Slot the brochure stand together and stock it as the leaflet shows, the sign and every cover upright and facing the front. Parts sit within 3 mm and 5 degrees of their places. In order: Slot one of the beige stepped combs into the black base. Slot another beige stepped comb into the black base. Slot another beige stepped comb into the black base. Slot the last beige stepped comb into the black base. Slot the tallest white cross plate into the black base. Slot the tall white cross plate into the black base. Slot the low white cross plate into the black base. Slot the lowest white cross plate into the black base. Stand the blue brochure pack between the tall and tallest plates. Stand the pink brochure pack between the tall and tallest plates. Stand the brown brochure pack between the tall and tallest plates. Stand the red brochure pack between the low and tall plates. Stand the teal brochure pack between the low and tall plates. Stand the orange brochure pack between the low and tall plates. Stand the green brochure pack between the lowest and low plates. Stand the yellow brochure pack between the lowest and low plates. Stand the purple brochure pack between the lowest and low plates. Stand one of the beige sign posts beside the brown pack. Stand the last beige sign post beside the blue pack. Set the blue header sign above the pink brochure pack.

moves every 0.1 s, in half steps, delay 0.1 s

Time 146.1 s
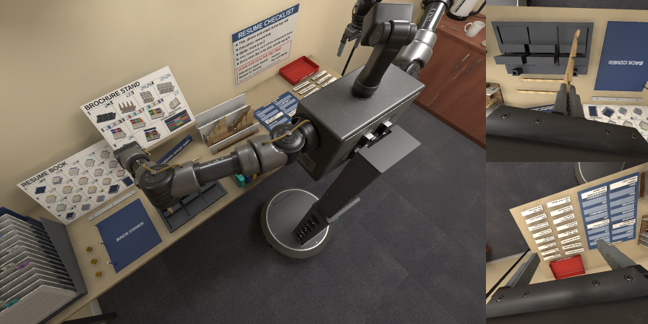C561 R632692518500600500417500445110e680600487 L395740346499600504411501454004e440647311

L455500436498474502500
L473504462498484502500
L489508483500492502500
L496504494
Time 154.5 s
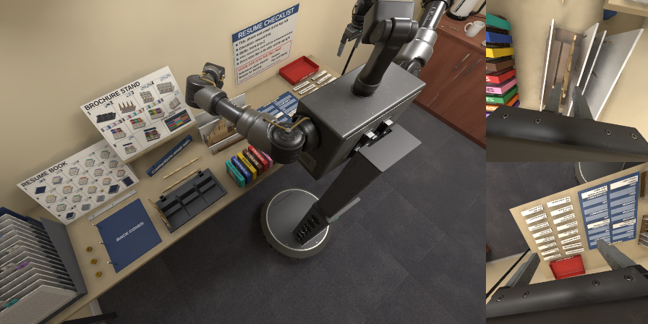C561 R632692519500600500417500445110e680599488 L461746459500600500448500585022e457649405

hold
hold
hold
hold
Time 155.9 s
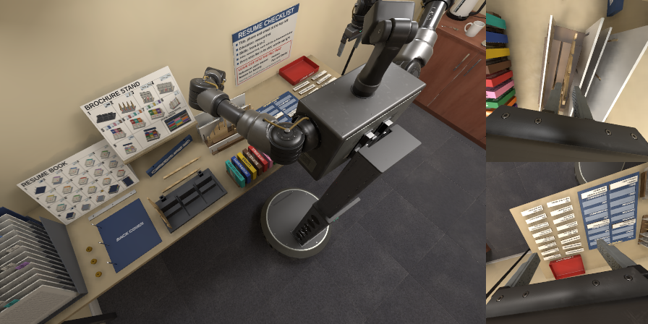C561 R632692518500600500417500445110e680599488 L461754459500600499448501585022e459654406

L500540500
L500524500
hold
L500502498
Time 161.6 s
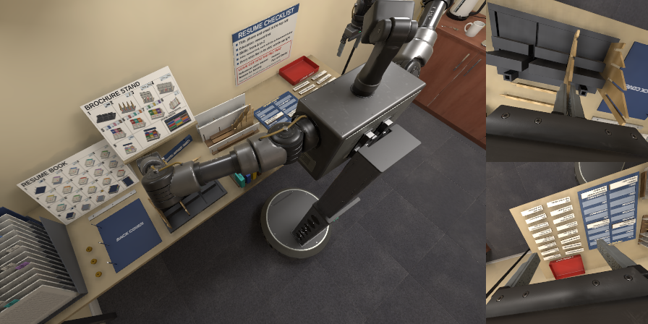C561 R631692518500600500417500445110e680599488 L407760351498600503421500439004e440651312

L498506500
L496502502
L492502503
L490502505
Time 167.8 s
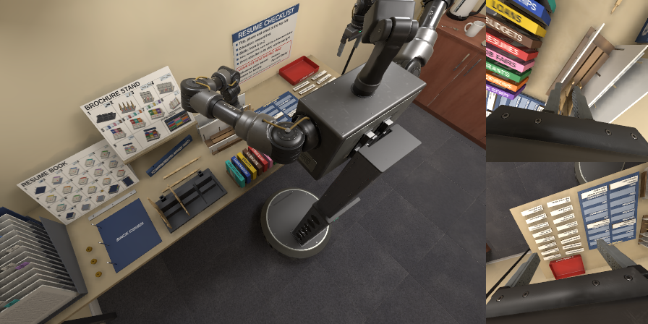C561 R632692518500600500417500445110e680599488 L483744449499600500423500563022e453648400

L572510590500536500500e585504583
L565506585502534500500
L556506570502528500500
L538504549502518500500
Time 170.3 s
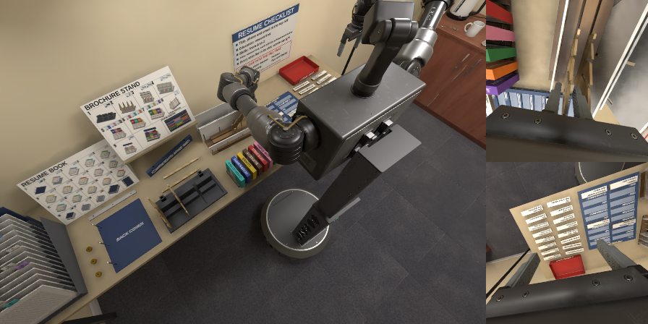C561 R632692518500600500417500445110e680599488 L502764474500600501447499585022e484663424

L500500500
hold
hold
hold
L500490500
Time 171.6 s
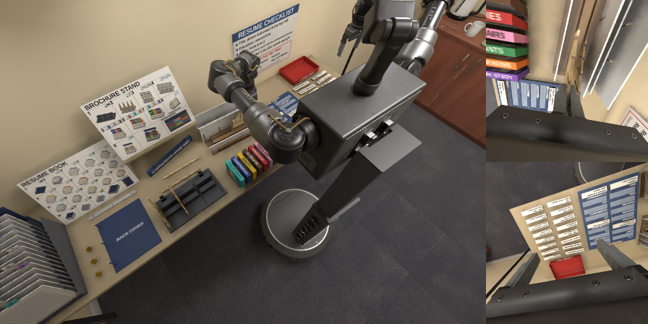C561 R632692518500600500417500445110e680599488 L500741472499600501444499583004e475647421

L439496415500462498500
L434500405500458498500e419498422
L434500401498456500500
L436498403498458500500
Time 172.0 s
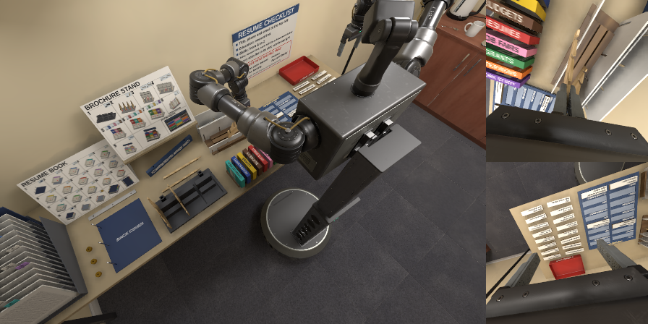C561 R632692519500600500417500445110e680599488 L488740454500600502424499565004e458647406

L434500403500458498500
L434500403500456498500
L434500403500456500500
L434500403500458500500
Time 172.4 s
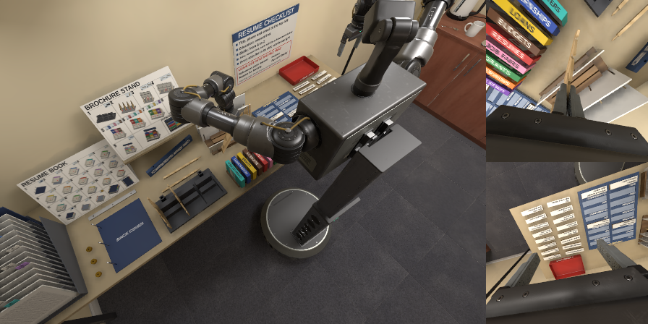C561 R632692519500600500417500445110e680599488 L474740433500600502407500536004e444648384

L434500403500458500500e462494385
L434500403500456500500e473494388
L434500403500456500500e480498385
L434500403502456500500e488494383
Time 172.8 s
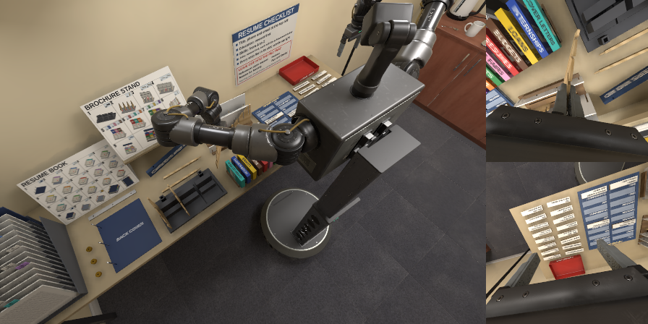C561 R632692518500600500417500445110e680599487 L460740412500600503400500504004e436648360

L436502403502458500500
L434498405500458500500
L432500403500456500500
L436500405500458500500
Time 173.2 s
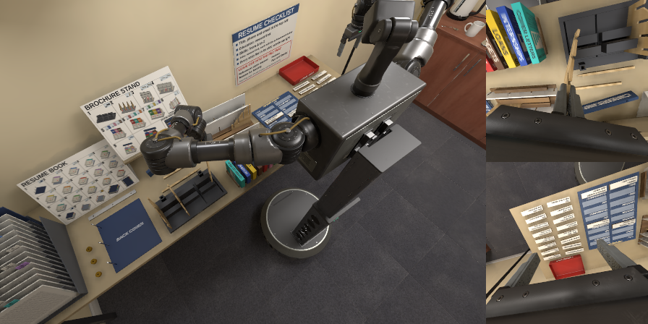C561 R632692518500600500417500445110e680599488 L445740391499600503404500472004e435647334

L438500409500460500500
L448498426500466502500
L459500443500474502500
L475504466500484502500
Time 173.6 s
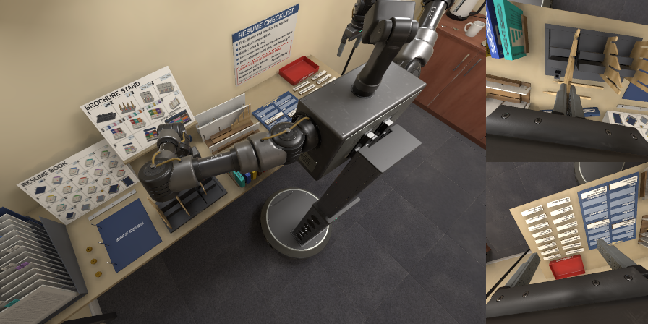C561 R632692518500600500417500445110e680599488 L432740372498600503417500445004e439647314

L491508487
L498506496498498500500
hold
hold
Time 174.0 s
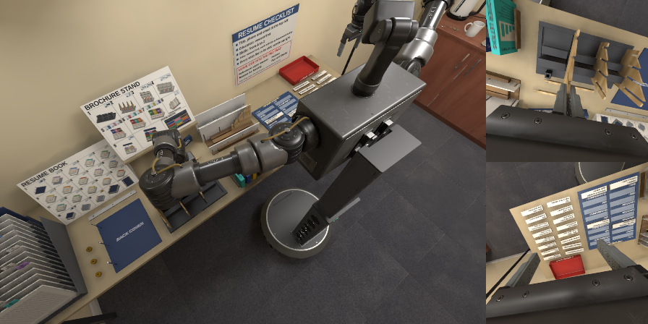C561 R632692518500600500417500445110e680599488 L429741367497600503421499439004e440647311

hold
hold
hold
hold
hold
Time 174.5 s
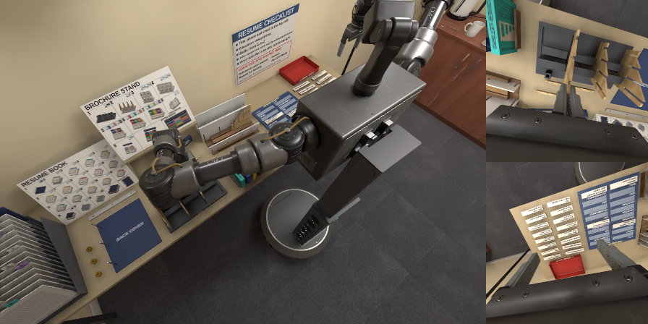C561 R632692518500600500417500445110e680599488 L429741367497600503421499439004e440647311

hold
L500512502e500512500
L502528504
L502546502
L500558502
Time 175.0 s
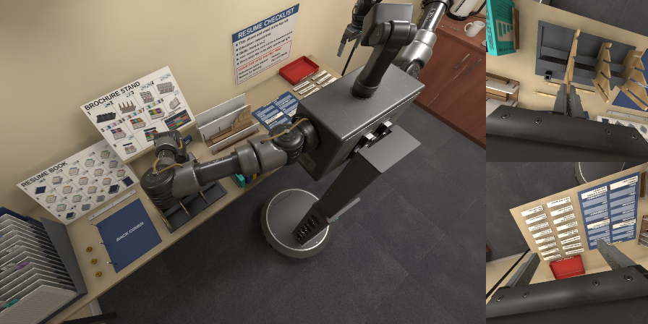C561 R632692518500600500417500445110e680600487 L429745368497600503421499439004e440649312

L500566502502500500500
L500562500
L500542500
L500522500
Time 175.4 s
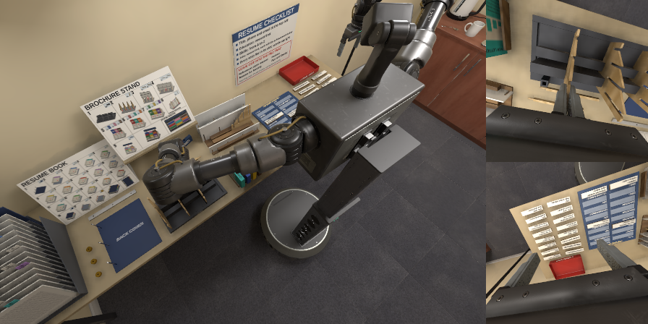C561 R632692518500600500417500445110e680600487 L429759368497600503421500439004e439654316

L500510500
L500506500
L496504502
L492504505
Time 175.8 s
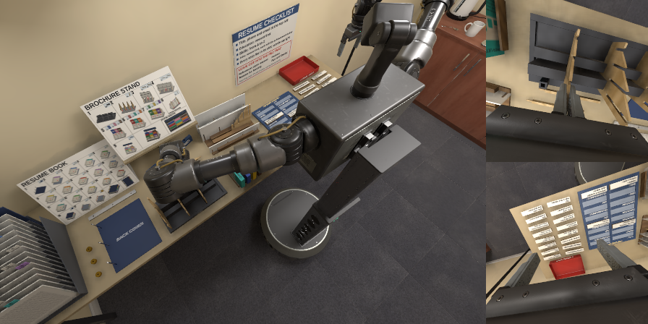C561 R632692518500600500417500445110e680600487 L429761368497600503421500439004e439655317

L490502505
L488502505
L488502505
hold
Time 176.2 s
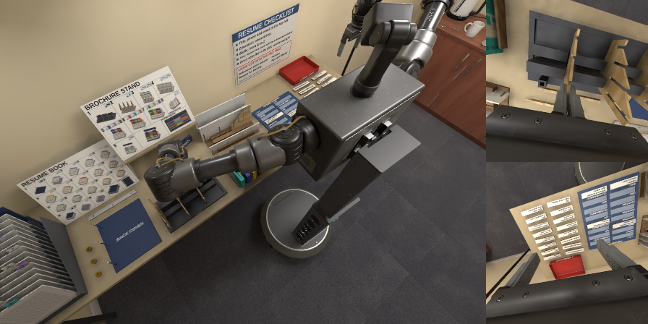C561 R632692518500600500417500445110e680600487 L427761369498600503421500439004e438655318

L502500496
L509500489
L515500487
L515502489
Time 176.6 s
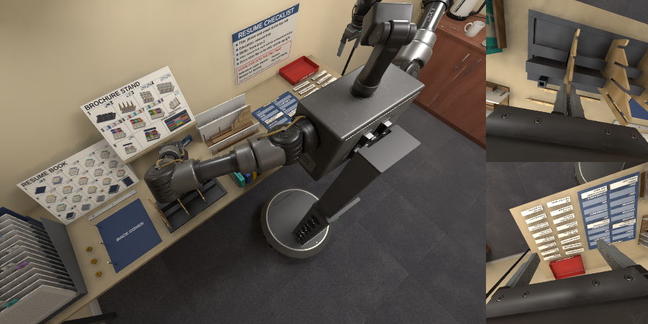C561 R632692518500600500417500445110e680600487 L428762368497600504421500439004e439655317

L508504495498500498500
L498506502498500496500
L496508504496500494500
L496510504496500494500
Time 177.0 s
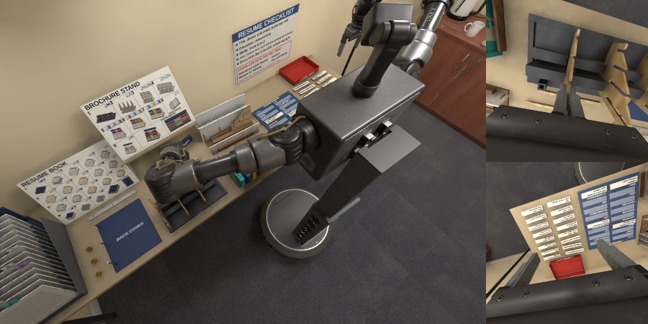C561 R632692518500600500417500445110e680600487 L428763367498600502421500439004e439656317

L498508502
L500504502
hold
hold
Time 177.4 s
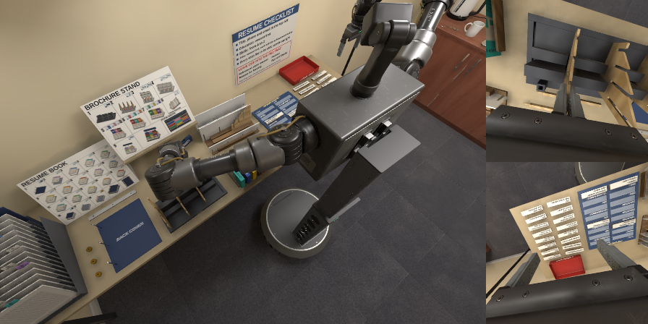C561 R632692518500600500417500445110e680600487 L428764368500600501421500439004e438657320

hold
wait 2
L500500500500500500510
L500500500500500500505
hold
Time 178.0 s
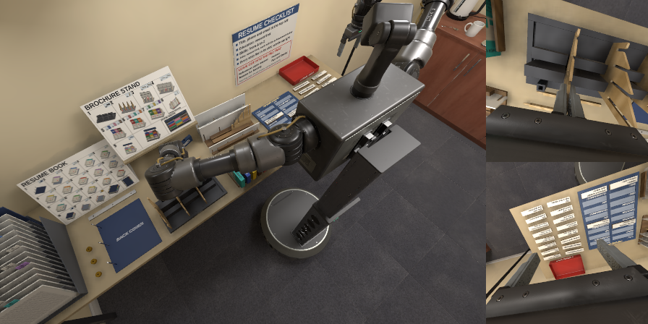C561 R632692518500600500417500445110e680600487 L428764368500600500421500439004e438657320

hold
L500500500500500500514
hold
hold
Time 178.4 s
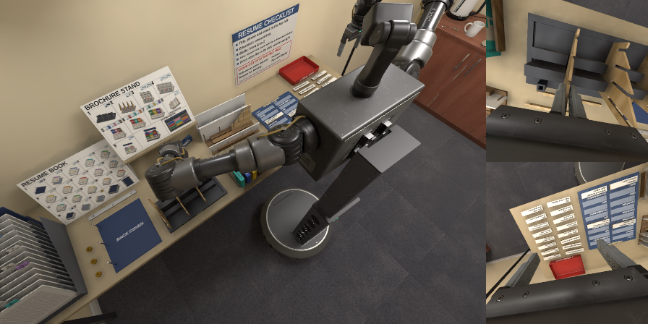C561 R632692518500600500417500445110e680600487 L428764368500600500421500439012e438657320

hold
L500496500
L500486500
L500462500
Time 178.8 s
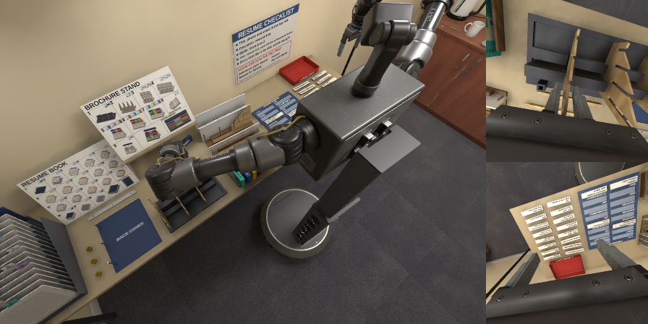C561 R632692518500600500417500445110e680600487 L428764368500600500421500439022e438657320

L502432498
L502412500
L502408504
L509422515500506500500e500472494
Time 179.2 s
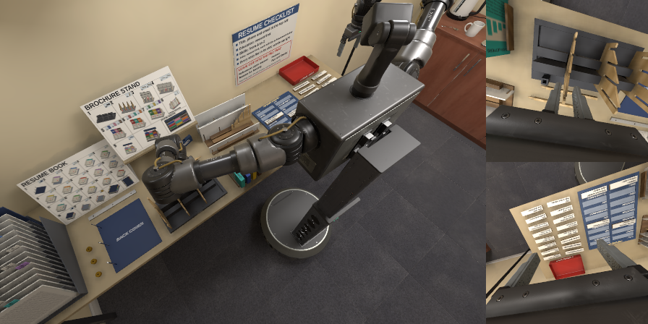C561 R632692518500600500417500445110e680600487 L428751368500600501421500439022e439652315

L521454534500516500500e494484519
L535482559502524500500e486494545
L549500582502534502500
L556504596502540502500
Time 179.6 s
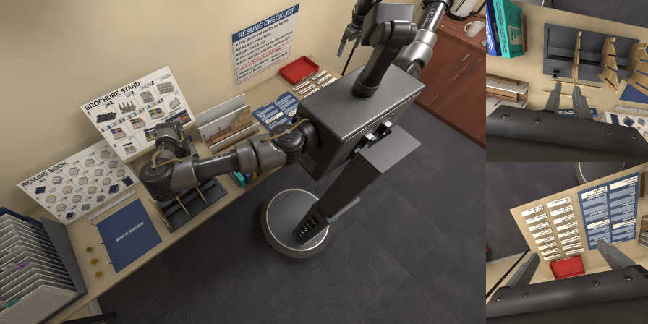C561 R632692518500600500417500445110e680600487 L433740375499600502415501448022e438648318

L560506599504542500500
L563506603504542502500
L565506603504544502500e497506609
L563506601504544500500e503502606
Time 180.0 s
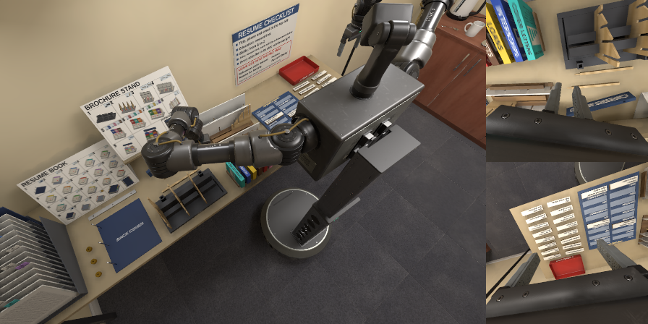C561 R632692518500600500417500445110e680600487 L445741397499600505403500476022e435650339

L563506601506542500500e508504600
L563506601506542500500e514506599
L563504601506544500500
L563506601504544500500
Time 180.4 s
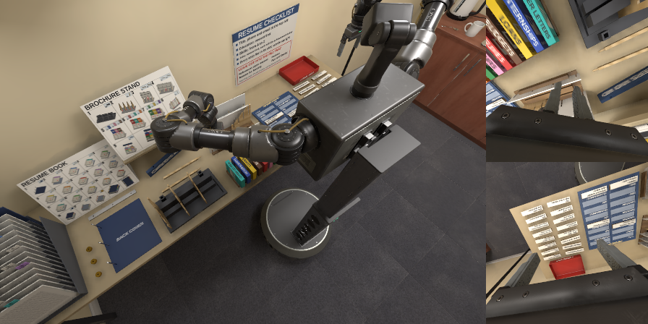C561 R632692518500600500417500445110e680600487 L459742419501600508400500509022e436651362

L565506601504542498500
L565506601506542498500
L565506603506544498500
L562506599504544500500e556500598
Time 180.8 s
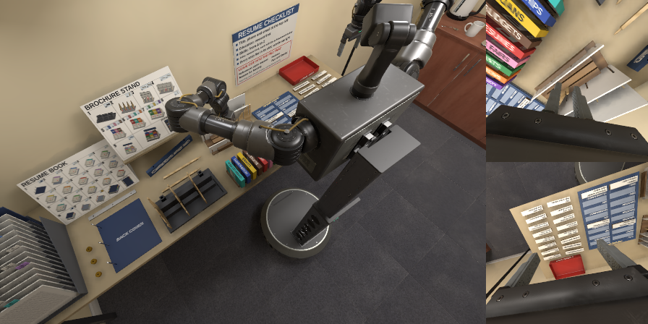C561 R632692518500600500417500445110e680600487 L473744441505599510409501541022e444653384

L565506601504544498500e562498593
L565504601506542498500e568500591
L564504599506542498500e573502584
L555504588504538498500e577498578
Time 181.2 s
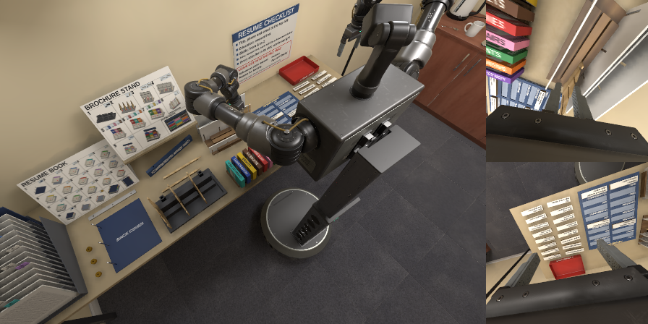C561 R632692518500600500417500445110e680600487 L487745464511599510427501569022e458654405

L546506574502532498500e573504562
L532502552502522498500e556502546
L518502527502512500500
L507498511
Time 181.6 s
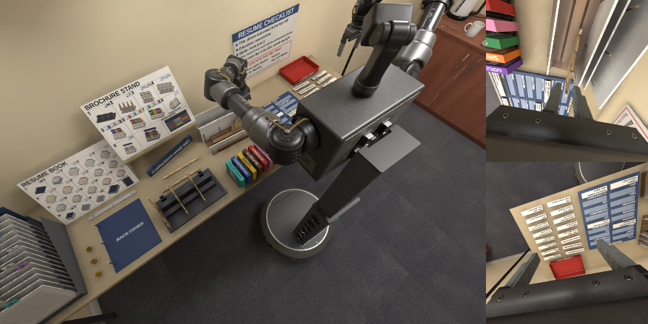C561 R632692519500600500417500445110e680600487 L497746480515599508446501584022e473654419

L500502502
L498500500
hold
hold
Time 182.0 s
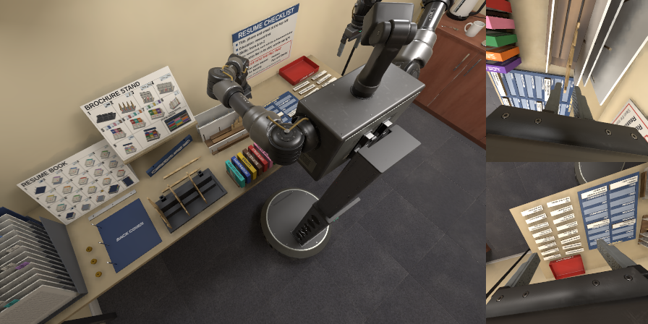C561 R632692518500600500417500445110e680599487 L498746481515599509448500585022e475654420

hold
hold
hold
L500510498500502500500
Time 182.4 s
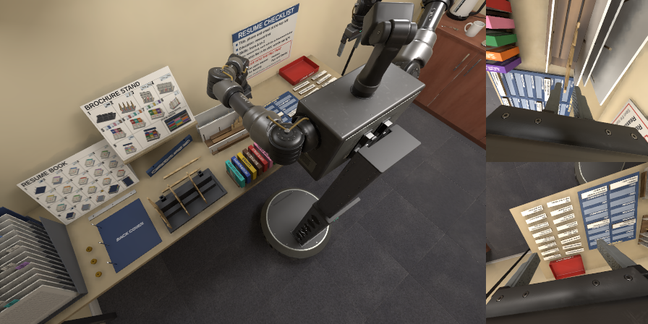C561 R632692518500600500417500445110e680599487 L498746482515599509447500585022e475654420

L500522498
L500540500
L500552500
L500558500
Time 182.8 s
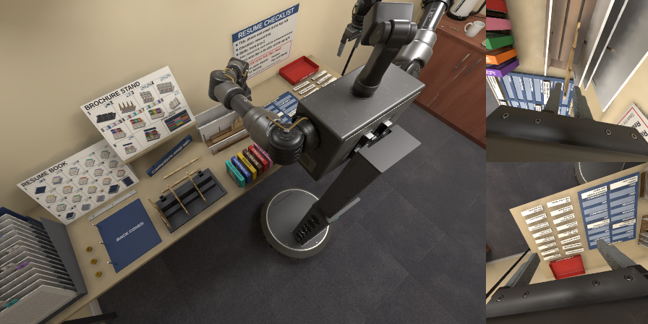C561 R632692518500600500417500445110e680599487 L498753481515599509448500586022e476657421

L500556500
L500542498
L500524500502500500500
hold
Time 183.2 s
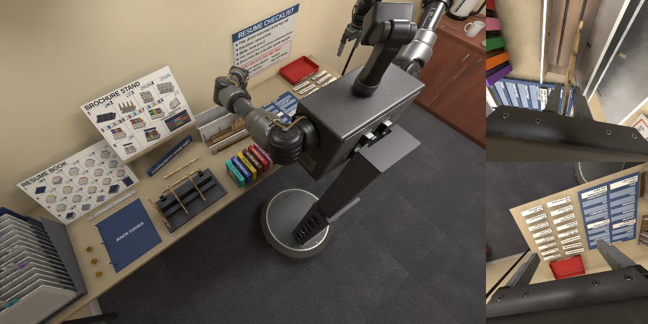C561 R632692518500600500417500445110e680599487 L498763481515598509448500586022e479665421

L498502498
L498500498500500500478
L500500500
hold
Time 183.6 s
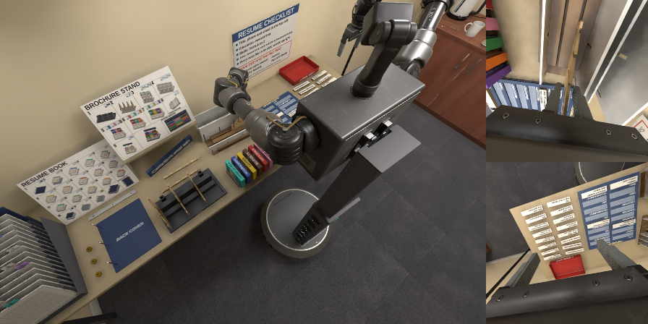C561 R632692518500600500417500445110e680599487 L498764481515598509448500586020e479666421

hold
hold
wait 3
L500488500
L500474500
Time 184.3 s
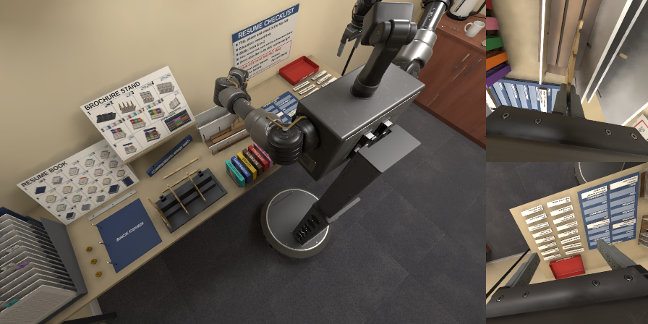C561 R632692518500600500417500445110e680599487 L498764481515598509448500586004e480666421

L500442498
L498412494500498500500
L490394479500490500500e450426478
L481394459500480498500
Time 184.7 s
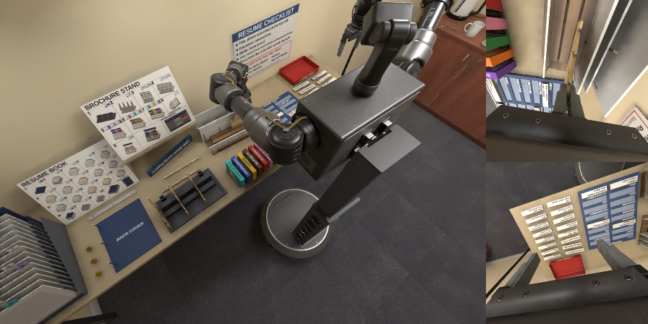C561 R632692519500600500417500445110e680599487 L498752481515598510448499585004e475658420

L466422433500468498500
L454454409500456498500
L447484396500450496500
L445498388500446496500
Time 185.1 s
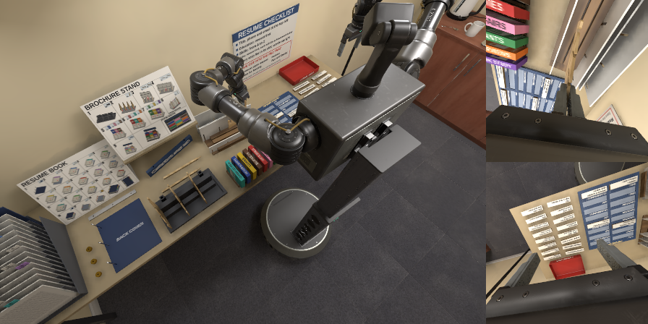C561 R632692519500600500417500445110e680600487 L491735468512598514429499571004e458648406

L444506386500444498500e433510393
L444508386500444500500e443504392
L445506388500444500500e451502390
L445506388500444498500
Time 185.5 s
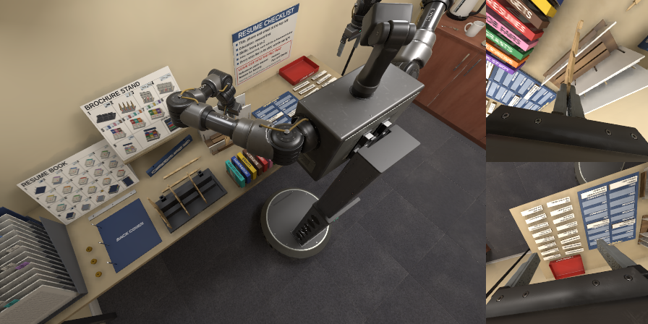C561 R631692518500600500417500445110e680600487 L479735444507598519407499536004e443650382

L444506386500444498500
L444506386500446500500
L443506388500446500500
L443506388500444500500
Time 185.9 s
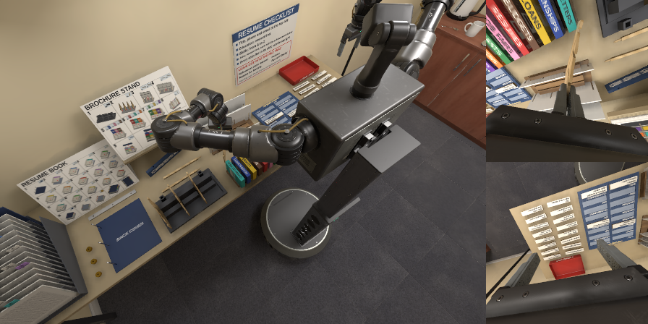C561 R632692518500600500417500445110e680600487 L467737419499598521400500494004e436651357

L445506388500446500500e500492382
L449506394500448500500
L454506409502454502500
L466508429500466502500
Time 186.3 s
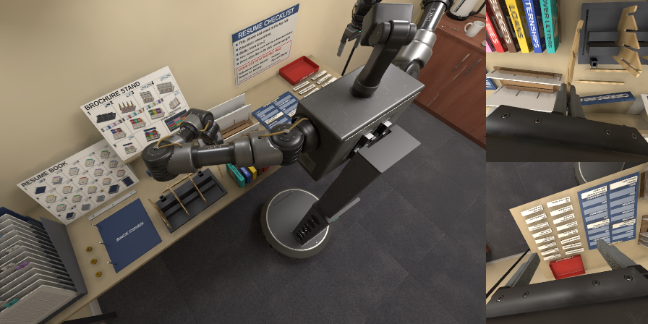C561 R632692518500600500417500445110e680600487 L455738395490598519411500454004e435651330

L478512456500478500500
L488514479500490500500
L496510494
hold
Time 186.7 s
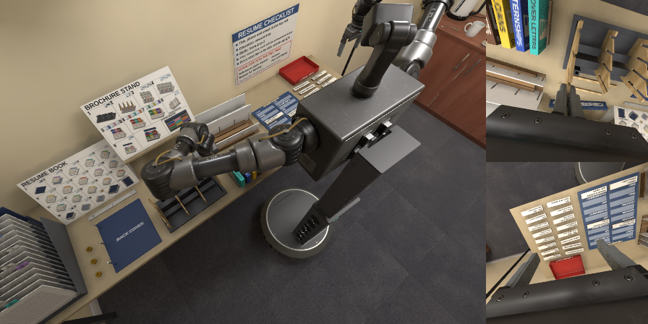C561 R632692518500600500417500445110e680600487 L450740384486597518421500439004e438651319

hold
hold
hold
hold
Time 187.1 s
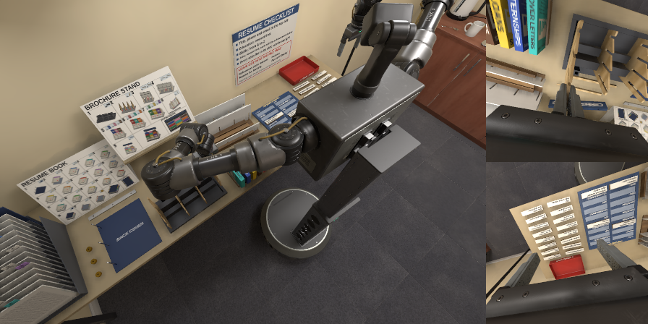C561 R632692518500600500417500445110e680600487 L449741384486597518421500439004e438651319

hold
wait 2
L502512500
L504526502
L502544500
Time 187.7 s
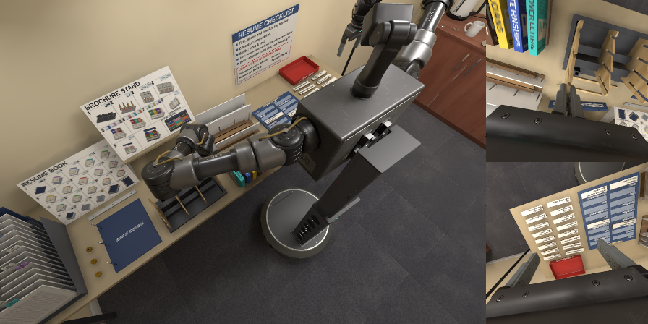C561 R632692518500600500417500445110e680600487 L450743384486597518421500439004e438652319

L500558500
L500564500
L502560500
L500542498500498500500
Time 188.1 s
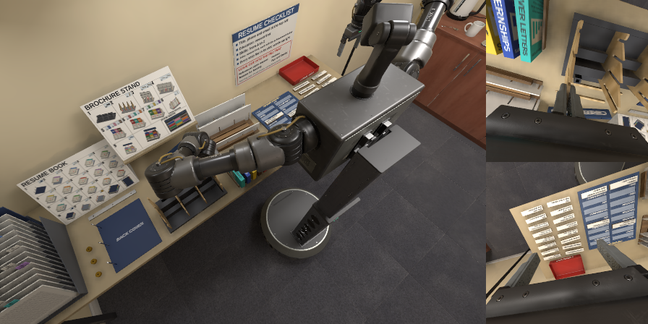C561 R632692518500600500417500445110e680600487 L450755384486598518421500439004e438657322

L500522500
L500510500
L500506500
L496504502
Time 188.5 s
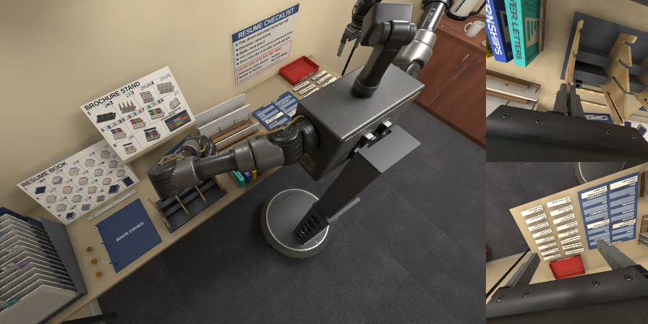C561 R632692518500600500417500445110e680600487 L450760384486598517421500439004e438660323

L492502503e499494508
L490500505
L490500505
L490500505
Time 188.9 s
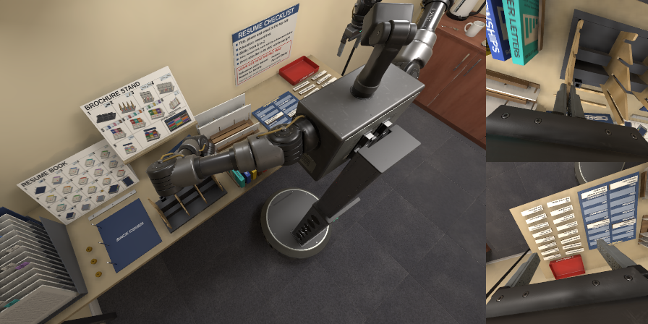C561 R632692518500600500417500445110e680600487 L448761385487598517421500438004e437659324

L492500503
L502500496
L511502489
L515502487
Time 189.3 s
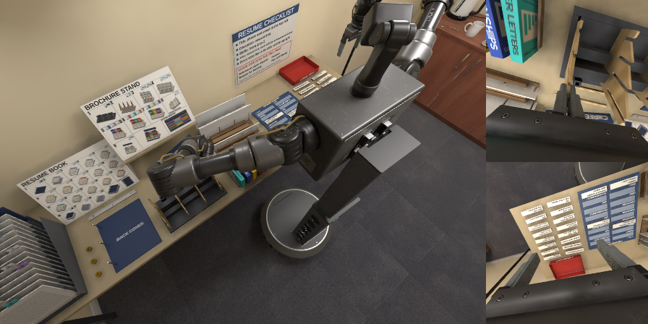C561 R632692518500600500417500445110e680600487 L448761385487597518421500438004e438659324

L513502489
L506504496498500498500
L498508502494500497500
L497510506494500495500
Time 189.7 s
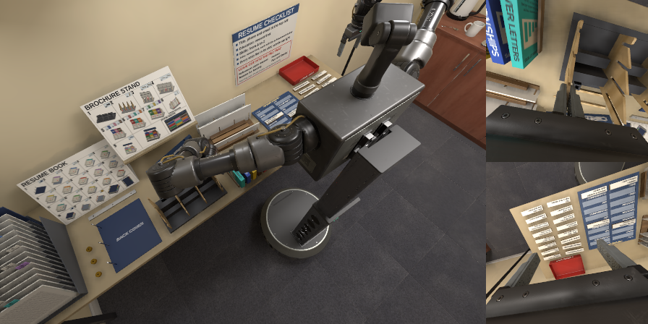C561 R632692518500600500417500445110e680600487 L450762384487598517421500439004e438660323

L497510506494500497500
L498508504
L500504500
hold
